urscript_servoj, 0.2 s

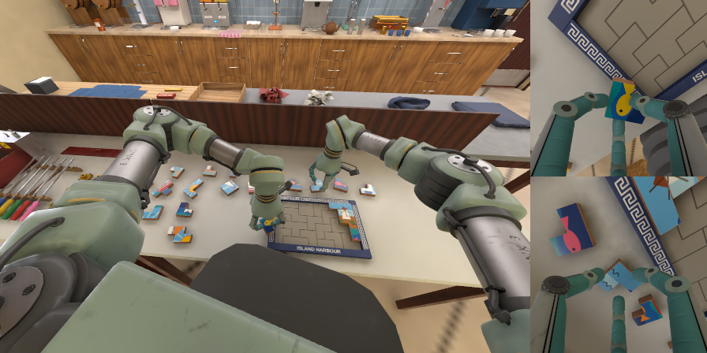R joints 84 8 -98 59 -120 95 73, 602 -41 45, 0 0 -100, -65 76 0, 43, tips 0 -29 147, 26 15 147, -26 15 147. L joints 85 32 -103 128 -132 97 -22, 363 112 57, 0 0 -100, 0 -100 0, 30, tips 0 23 146, 19 -11 146, -20 -12 146. Torso joints 355. Base. Head 19 48. Camera 102 26 588, 63 22 -75, 32 -95 0
servoj([1.4633, 0.1361, -1.7071, 1.0290, -2.0911, 1.6576, 1.2717]) # right
rq_move(177) # right
set_thumb([0.000, -0.029, 0.147]) # right
set_index([0.026, 0.015, 0.147]) # right
set_middle([-0.026, 0.015, 0.147]) # right
servoj([1.4910, 0.5598, -1.7935, 2.2368, -2.3104, 1.6919, -0.3779]) # left
rq_move(201) # left
set_thumb([0.000, 0.023, 0.146]) # left
set_index([0.019, -0.011, 0.146]) # left
set_middle([-0.020, -0.012, 0.146]) # left
set_torso([0.355])
set_base([0.000, 0.000, 0.0000])
set_head([0.3284, 0.8395])

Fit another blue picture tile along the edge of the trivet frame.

servoj([1.4636, 0.1369, -1.7068, 1.0315, -2.0915, 1.6576, 1.2732]) # right
rq_move(178) # right
set_thumb([0.000, -0.030, 0.147]) # right
set_index([0.025, 0.014, 0.147]) # right
servoj([1.5300, 0.4354, -1.8457, 2.1785, -2.2622, 1.6222, -0.6822]) # left
rq_move(228) # left
set_thumb([0.000, 0.012, 0.141]) # left
set_index([0.006, -0.002, 0.139]) # left
set_middle([-0.007, -0.004, 0.139]) # left
